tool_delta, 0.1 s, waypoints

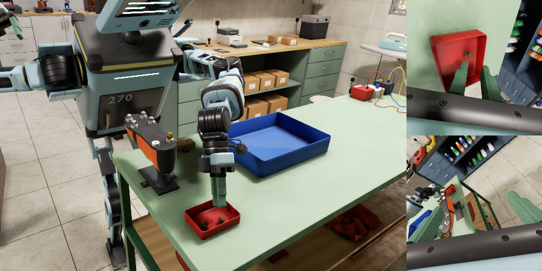R -558 172 851, 52 51 -68, -85 40 -34, 110. L 60 492 604, 9 84 -53, 31 -53 -79, 23. Base. Camera 1354, 2 45 89, 100 -4 0

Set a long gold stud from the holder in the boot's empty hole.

R500500500 L494516441501500500507 B500500500
